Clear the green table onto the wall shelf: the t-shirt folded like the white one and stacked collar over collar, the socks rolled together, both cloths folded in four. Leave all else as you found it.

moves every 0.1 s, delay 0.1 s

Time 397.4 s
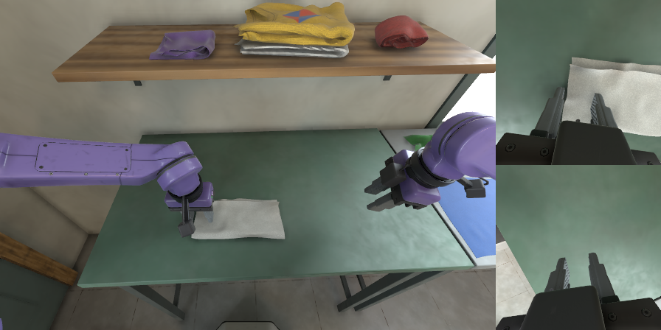C548 R572605316482596520514483598030e636569243 L472629317504600507600496499040e396546282 E500548

L500505500
L500504500
L500503500
L500502500
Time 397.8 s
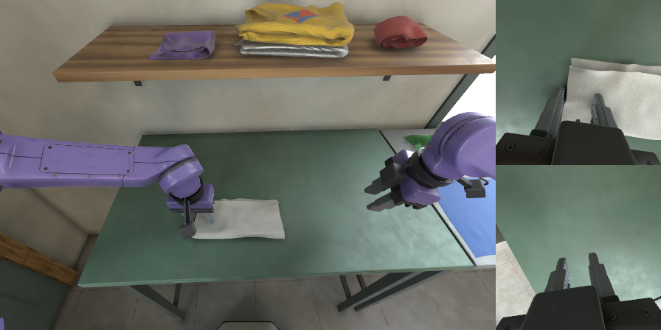C548 R572605316482596520514483598030e636570244 L472630317504600508600496499040e397546283 E500548

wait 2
L500502500500500499490
L502502500499500498500
L505502500499500497481
L507502500
L509502500500500496481
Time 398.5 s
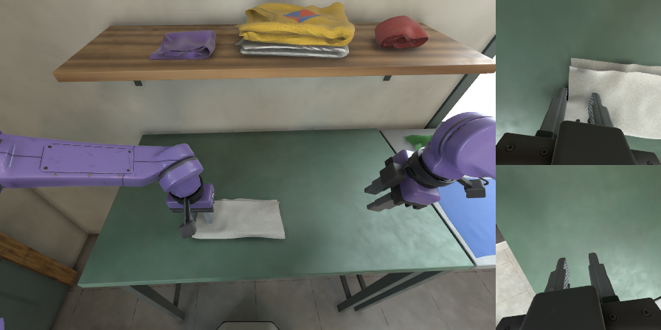C548 R572605316482596520514483598030e636570244 L473630317505600507600495499022e397546283 E500548

L509501500500500495500
L509501500500500495493
L509501500500500496493
L509501500500500497495
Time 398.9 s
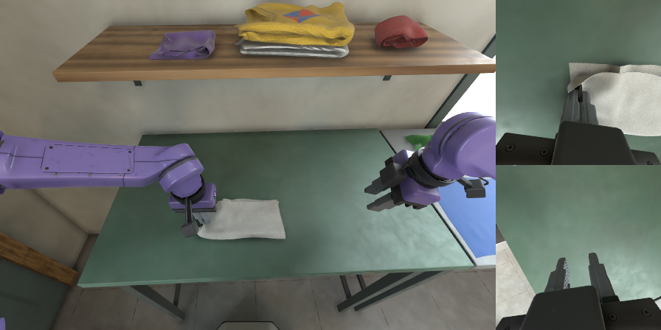C548 R572605316482596520514483598030e636570244 L475630317510599507600490499005e396547284 E500548

hold
hold
hold
hold
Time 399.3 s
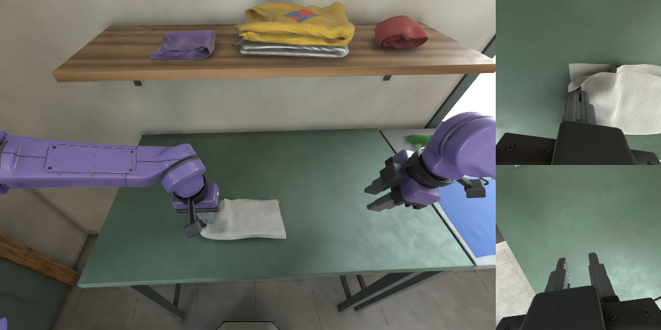C548 R572605316482596520514483598030e636570244 L477630317511599507599489499002e397548284 E500548

L497500500500500503516
L492497501501500506538
L487496501501500507500
L485494501
L488488500500500502500
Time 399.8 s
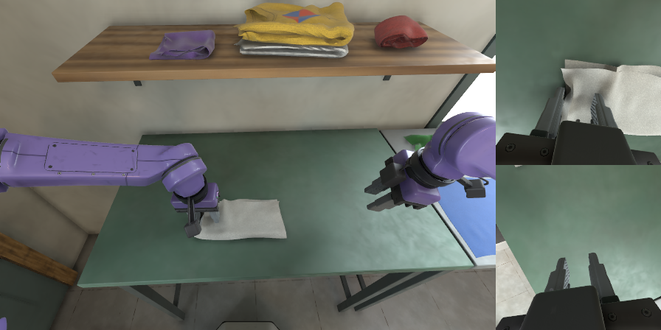C549 R572605316482596520514483598030e636569243 L474629317506600507600494499040e397546283 E500548

L493482500
L497482500
L499485500
hold
